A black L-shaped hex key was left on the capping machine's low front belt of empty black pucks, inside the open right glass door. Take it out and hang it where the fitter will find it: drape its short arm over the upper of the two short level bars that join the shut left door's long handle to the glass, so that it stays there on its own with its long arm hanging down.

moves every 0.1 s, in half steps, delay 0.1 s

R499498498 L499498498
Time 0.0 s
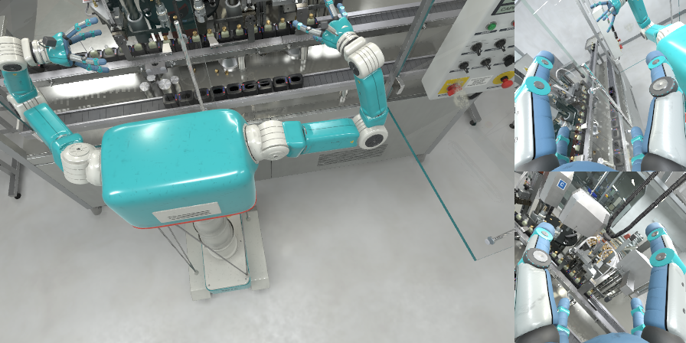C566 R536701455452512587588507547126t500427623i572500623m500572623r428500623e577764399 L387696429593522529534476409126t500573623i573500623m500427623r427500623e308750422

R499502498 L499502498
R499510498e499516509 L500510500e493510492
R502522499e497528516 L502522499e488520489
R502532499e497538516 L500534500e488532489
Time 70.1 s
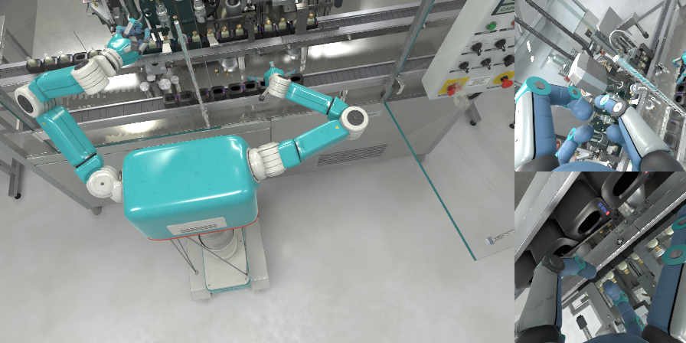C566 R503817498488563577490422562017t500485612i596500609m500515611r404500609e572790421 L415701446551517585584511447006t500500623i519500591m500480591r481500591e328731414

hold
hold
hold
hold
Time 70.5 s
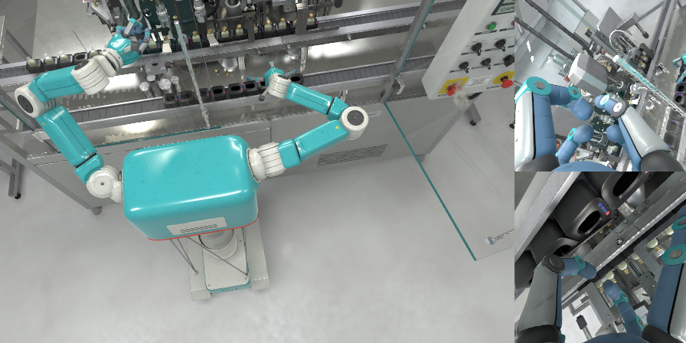C566 R503817498488563577490422562017t500485612i596500609m500515611r404500609e572790421 L415701446551517585584511447006t500500623i519500591m500480591r481500591e328731414

hold
R499498503487500498500
R498496508473500497500
R494496510468500495500
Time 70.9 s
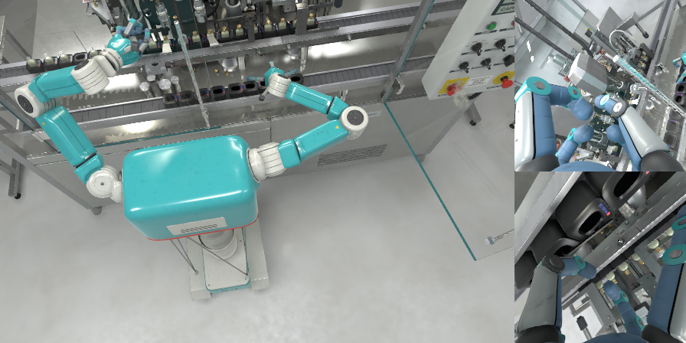C566 R503817498488566574489425565017t500485612i596500609m500515611r404500609e571790422 L415701446551517585584511447006t500500623i519500591m500480591r481500591e328731414

R494496510467500493500
R496496509467500493500
R496496509468500495500
R496496509468500495500
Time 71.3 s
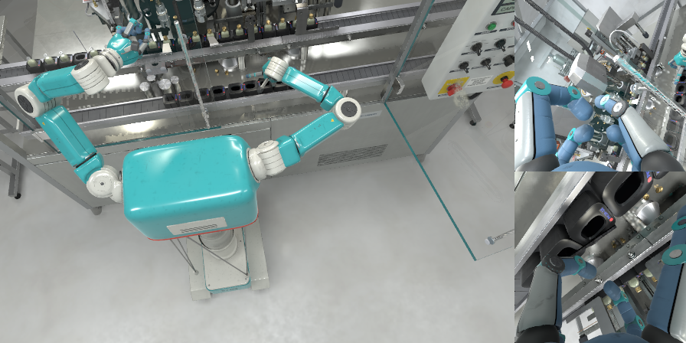C566 R502817500492583556487444582017t500485612i596500609m500515611r404500609e566790432 L415702446551517585584511447006t500500623i519500591m500480591r481500591e328731414

R495496512468500495500
R495498512468500495500
R496498509467500493500
R496498509467500493500
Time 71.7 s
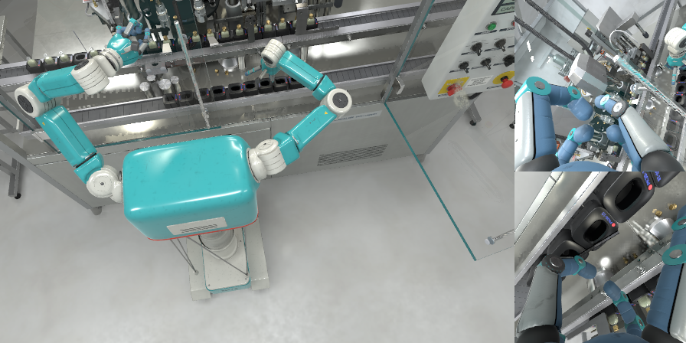C566 R501818502494594533485466593017t500485612i596500609m500515611r404500609e558790442 L415702446551517585584511447006t500500623i519500591m500480591r481500591e328731414

R496498509468500495500e458490539
R496498509468500495500e463480532
R496496509470504496500e465468528
R497496506482528496500e481462515
